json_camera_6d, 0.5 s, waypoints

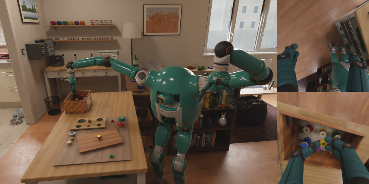R -548 5 1527, -1 93 36, -39 -33 86, 10, tips 0 -15 145, 12 12 147, -12 13 146. L 353 46 821, 1 94 34, -87 -16 46, 126, tips 0 75 145, 12 -74 147, -12 -74 147. Base. Camera 662, -1 -94 -34
{"right": {"position": [-0.548, 0.005, 1.527], "rotation": [-0.922, 0.125, -0.366, -0.386, -0.334, 0.860], "gripper": 0.010, "thumb": [0.000, -0.015, 0.145], "index": [0.012, 0.012, 0.147], "middle": [-0.012, 0.013, 0.146]}, "left": {"position": [0.353, 0.046, 0.821], "rotation": [-0.488, 0.303, -0.819, -0.873, -0.162, 0.460], "gripper": 0.126, "thumb": [0.000, 0.075, 0.145], "index": [0.012, -0.074, 0.147], "middle": [-0.012, -0.074, 0.147]}, "base": [0.000, 0.000, 0.000]}

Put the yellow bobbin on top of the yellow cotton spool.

{"right": {"position": [-0.549, 0.048, 1.542], "rotation": [-0.922, 0.108, -0.371, -0.385, -0.341, 0.857], "gripper": 0.000, "thumb": [0.000, -0.006, 0.142], "index": [0.012, 0.005, 0.144], "middle": [-0.012, 0.005, 0.143]}, "left": {"position": [0.353, 0.046, 0.821], "rotation": [-0.488, 0.303, -0.819, -0.873, -0.162, 0.460], "gripper": 0.126, "thumb": [0.000, 0.075, 0.145], "index": [0.012, -0.074, 0.147], "middle": [-0.012, -0.074, 0.147]}, "base": [0.000, 0.000, 0.000]}
